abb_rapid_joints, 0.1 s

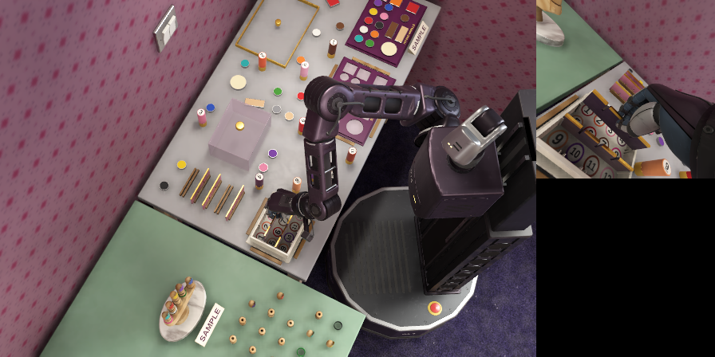R joints 119 -1 -131 114 -111 72 -37, 465 20 80, 10 -2 -100, 90 -42 10, 0, tips 13 33 104, 20 45 105, 6 43 105, -8 35 48, -18 34 43. Torso joints 546. Base. Camera 540 567 1801, -3 -35 -94, -100 5 2
MoveAbsJ [119.0,-0.9,-130.8,114.2,-110.7,72.4,-36.6], vmax, fine, tool0;
g_MoveTo 0.0;
Set_thumb [13.2,33.4,103.8];
Set_index [20.3,44.9,105.1];
Set_middle [6.2,43.5,104.9];
Set_ring [-8.2,34.9,47.6];
Set_little [-18.2,34.4,43.3];
Set_torso [546.4];
Set_base [0.0,0.0,0.0];

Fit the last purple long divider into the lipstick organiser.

MoveAbsJ [116.6,-1.3,-129.7,111.9,-109.9,74.6,-39.6], vmax, fine, tool0;
Set_thumb [13.8,45.9,99.6];
Set_index [18.2,39.8,102.6];
Set_middle [4.2,35.5,100.9];
Set_ring [-8.2,35.0,47.3];
Set_little [-18.2,35.4,42.3];
Set_base [0.1,0.0,0.0];
